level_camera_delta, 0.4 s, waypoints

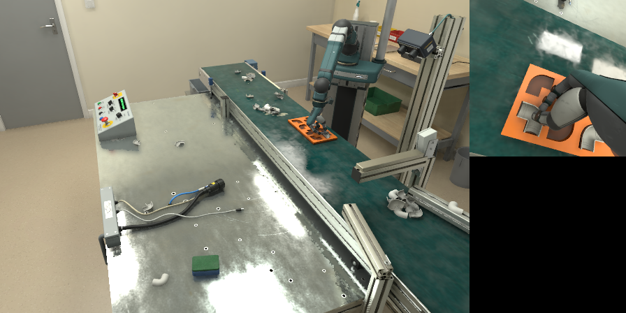R 429 854 1571, 52 84 -16, -85 51 -11, 0, tips 22 30 124, 20 44 119, 5 40 64. Base. Camera 1774, 0 53 85, 100 0 0

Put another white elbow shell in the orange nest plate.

R500500500500500500506t499493501i501502501m500500500
